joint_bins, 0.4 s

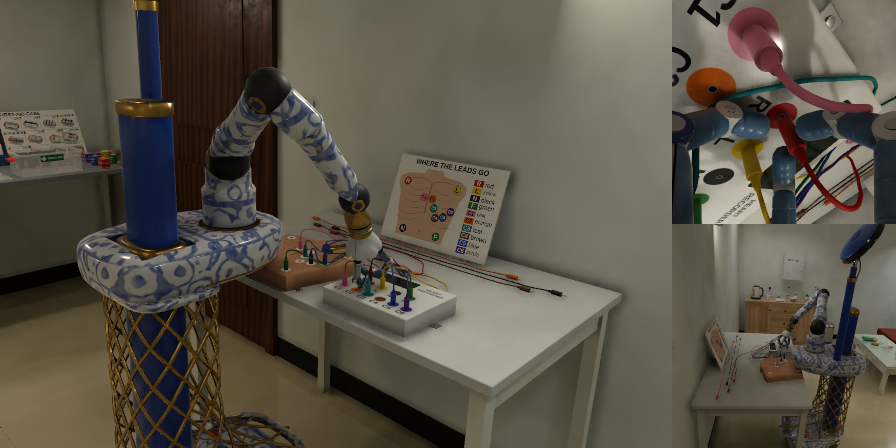R joints 113 52 50 127 -46 19 -48, 272 -309 64, 38 10 -92, 89 23 40, 22, tips 0 -20 133, 16 9 132, -16 9 132. Torso joints 592. Base. Camera -810 -1226 614, 69 67 -28, 70 -71 3

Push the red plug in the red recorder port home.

57 96 93 120 117 152 186 36 128 130 128 128 128 128 129 127 128 128 128 128 128
